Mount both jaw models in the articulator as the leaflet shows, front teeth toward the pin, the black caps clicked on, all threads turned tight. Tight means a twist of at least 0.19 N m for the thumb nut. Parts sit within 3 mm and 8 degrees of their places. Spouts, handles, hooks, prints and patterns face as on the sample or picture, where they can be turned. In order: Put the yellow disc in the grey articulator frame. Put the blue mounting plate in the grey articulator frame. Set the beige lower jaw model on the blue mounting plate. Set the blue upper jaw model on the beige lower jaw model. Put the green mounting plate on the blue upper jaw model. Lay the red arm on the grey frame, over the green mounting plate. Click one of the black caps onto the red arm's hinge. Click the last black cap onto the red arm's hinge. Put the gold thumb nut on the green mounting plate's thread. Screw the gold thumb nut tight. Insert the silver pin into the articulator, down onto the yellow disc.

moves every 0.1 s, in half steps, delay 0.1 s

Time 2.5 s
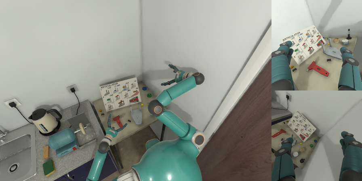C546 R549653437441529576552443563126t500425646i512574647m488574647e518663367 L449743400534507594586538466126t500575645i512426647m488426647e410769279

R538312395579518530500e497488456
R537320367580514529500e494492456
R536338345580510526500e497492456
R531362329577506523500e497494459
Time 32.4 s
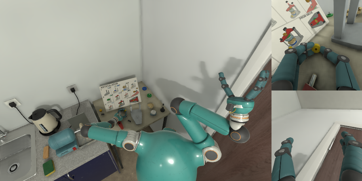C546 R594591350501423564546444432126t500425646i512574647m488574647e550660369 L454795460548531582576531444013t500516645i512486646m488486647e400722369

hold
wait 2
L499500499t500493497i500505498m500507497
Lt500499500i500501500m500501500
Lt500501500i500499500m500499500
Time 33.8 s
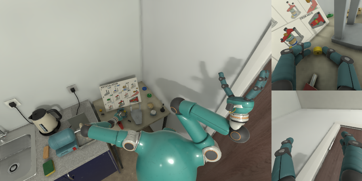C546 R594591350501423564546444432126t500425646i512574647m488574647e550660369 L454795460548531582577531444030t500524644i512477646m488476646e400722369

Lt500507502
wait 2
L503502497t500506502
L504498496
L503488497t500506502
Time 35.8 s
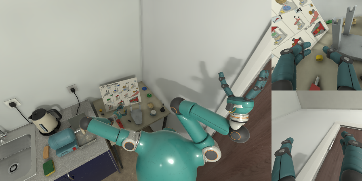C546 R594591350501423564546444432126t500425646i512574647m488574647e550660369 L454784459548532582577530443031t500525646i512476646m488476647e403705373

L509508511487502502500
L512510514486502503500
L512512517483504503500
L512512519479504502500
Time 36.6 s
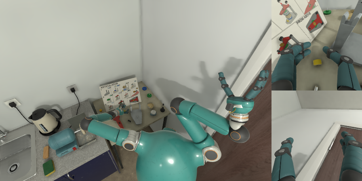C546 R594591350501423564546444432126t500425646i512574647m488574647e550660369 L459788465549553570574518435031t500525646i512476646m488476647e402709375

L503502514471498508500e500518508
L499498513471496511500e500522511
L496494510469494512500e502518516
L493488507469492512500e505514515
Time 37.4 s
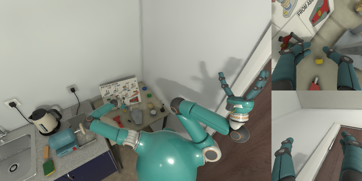C546 R593591350501423564546444432126t500425646i512574647m488574647e550660369 L458786468534584543578501437031t500525646i512476646m488476647e403715380

L483470492475488515500e509508522
L483468489476488514500e509512522
L484466488479488513500e508510518
L484470485481488512500e509508520
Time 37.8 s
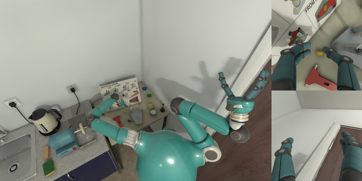C546 R594591350501423564546444432126t500425646i512574647m488574647e550660369 L454779466521594527583497445031t500525646i512476646m488476647e405718385

L485466486483490512500e509504520
L485474486485492510500e506506514
L488478489486492509500e508504515
L491476492490494507500e506500511
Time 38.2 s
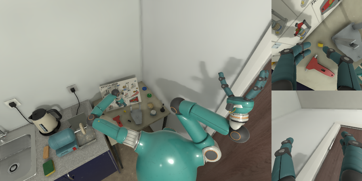C546 R594591350501423564546444432126t500425646i512574647m488574647e550660369 L450773463511598516587498451031t500525646i512476646m488476647e407719388

L494484492492496506500e503504506
L494492495496496504500e503504506
hold
hold
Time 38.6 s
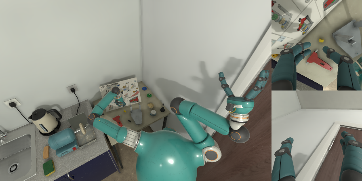C546 R594591350501423564546444432126t500425646i512574647m488574647e550660369 L449770461507599512589500454031t500525646i512476646m488476647e408719390

L501498499
hold
L500500500
L500510503497496500500
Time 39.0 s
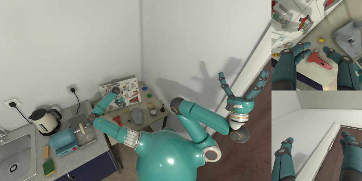C546 R594591350501423564546444432126t500425646i512574647m488574647e550660369 L449770461507599512589500455031t500525646i512476646m488476647e407719390

L504526507493488502500
L509544514490480505500
L512562519486472506500
L512568519486472506500
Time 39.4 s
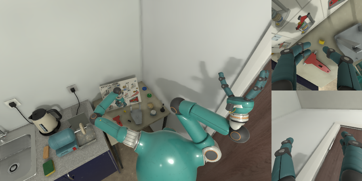C546 R594591350501423564546444432126t500425646i512574647m488574647e550660369 L450777463504600507593499464031t500525646i512476646m488476647e410724393

L509562517487476505500
L505550510492484503500
L502540504
L500530500
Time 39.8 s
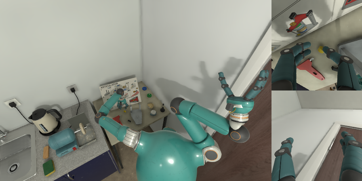C546 R594591350501423564546444432126t500425646i512574647m488574647e550660369 L452789466500600499598499479031t500525646i512476646m488476647e416733400

L497524497
L496514493
L495504490
L494494489
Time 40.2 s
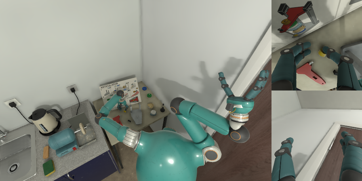C546 R594591350501423564546444432126t500425646i512574647m488574647e550660369 L451793465500600499598500479031t500525646i512476646m488476647e415735400

L493492488
L491492489
L493492488
L493490488
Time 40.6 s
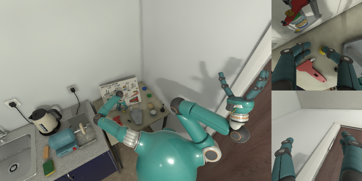C546 R594591350501423564546444432126t500425646i512574647m488574647e550660369 L450792463500600500598500479031t500525646i512476646m488476647e413733397

L495490487
L504490484501500501500
L513488480500500503500
L519490480500500503500
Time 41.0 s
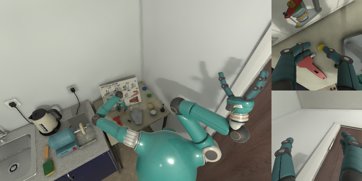C546 R593591350501423564546444432126t500425646i512574647m488574647e550660369 L450789459499600500598501479031t500525646i512476646m488476647e411730395

L519492482
L512494490
hold
hold
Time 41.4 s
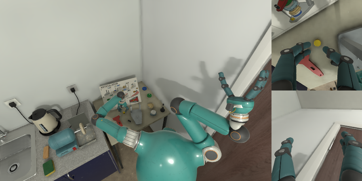C546 R594591350501423564546444432126t500425646i512574647m488574647e550660369 L453788456499600500598501479031t500525646i512476646m488476647e411729394

hold
L501506501500504500500
L503514503500508500500
L504522504500512500500
L506528505500514500500
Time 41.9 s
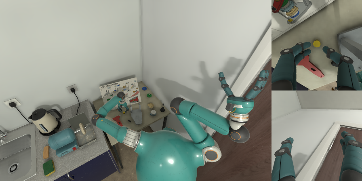C546 R594591350501423564546444432126t500425646i512574647m488574647e550660369 L453790457499600500597501474031t500525646i512476646m488476647e411731395

L504528504501510501500
L501524501
L500516500500502500500
L500510500
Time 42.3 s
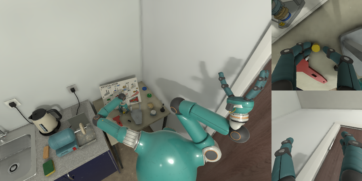C546 R594591350501423564546444432126t500425646i512574647m488574647e550660369 L454795457498600501595502469031t500525646i512476646m488476647e412733395

hold
hold
L499504501t500496500i500504500m500505500
Li500505500
Lt500496500m500505500
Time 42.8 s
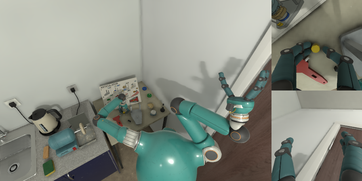C546 R594591350501423564546444432126t500425646i512574647m488574647e550660369 L454795457499600500595501469028t500524645i512478646m488478647e412733395

Lt500495500i500505500m500506500
Li500505500m500505500
Lt500495500i500505500m500506500
Lt500495500i500505500m500506500
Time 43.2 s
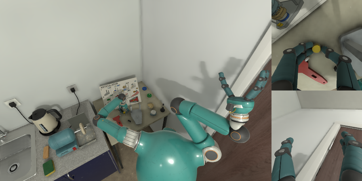C546 R594591350501423564546444432126t500425646i512574647m488574647e550660369 L454795457499600500595501469019t500520645i512483646m488484647e412733395

Lt500499500i500505500m500506500
Lt500497499i500502499m500503499
Lt500490496i500506497m500507496
Lt500484494i500509496m500510495
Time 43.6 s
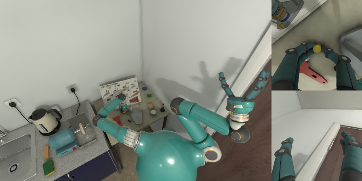C546 R594591350501423564546444432126t500425646i512574647m488574647e550660369 L454795458499600500595501469017t500521646i512486647m488487648e412733395

Lt500482493i500510496m500511495
Li500510496
Lt500484494
hold
